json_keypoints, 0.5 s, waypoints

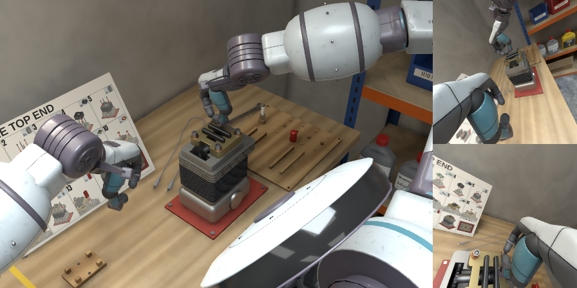R 671 -350 1048, 0 1 -100, 95 -33 0, 0, tips 24 43 134, 27 70 136, 9 55 79. L 618 -42 1047, 1 0 -100, -49 87 0, 12, tips 24 -35 134, 26 -81 136, 9 -54 93. Base. Camera -30 322 1786, 55 -53 -65, -70 -71 -1
{"right": {"points": [670.1, -350.5, 1168.4, 661.2, -346.5, 1048.4, 680.1, -353.1, 1048.4], "thumb": [23.6, 42.7, 133.8], "index": [27.0, 70.1, 136.3], "middle": [9.0, 55.2, 79.4]}, "left": {"points": [617.3, -42.4, 1166.6, 610.0, -28.2, 1046.5, 625.8, -56.1, 1046.6], "thumb": [24.2, -35.1, 133.7], "index": [25.9, -81.1, 135.8], "middle": [8.7, -54.0, 92.9]}, "base": [0.0, 0.0, 0.000]}

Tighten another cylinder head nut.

{"right": {"points": [667.9, -353.3, 1166.4, 659.1, -348.0, 1046.5, 676.9, -357.1, 1046.4], "thumb": [26.8, 61.2, 123.2], "index": [31.1, 51.7, 124.7], "middle": [9.0, 55.2, 79.3]}, "left": {"points": [616.3, -43.8, 1166.9, 609.2, -29.5, 1046.9, 624.9, -57.4, 1046.9], "thumb": [24.3, -34.4, 133.8], "middle": [8.7, -54.0, 93.1]}}
